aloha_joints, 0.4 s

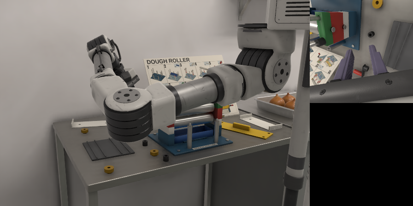R joints -51 78 76 112 -112 -99 -37, 620 -101 140, -35 -34 -88, 40 79 -46, 31. Torso joints 688. Base. Camera 266 776 400, 30 -92 -25, -95 -31 0
[-0.883, 1.354, 1.321, 1.962, -1.953, -1.733, -0.648, 0.28, 0.688, 0.000, 0.000, 0.000]

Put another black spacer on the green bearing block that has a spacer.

[-0.870, 1.399, 1.411, 2.078, -1.730, -1.698, -0.051, 0.28, 0.688, 0.000, 0.000, 0.000]
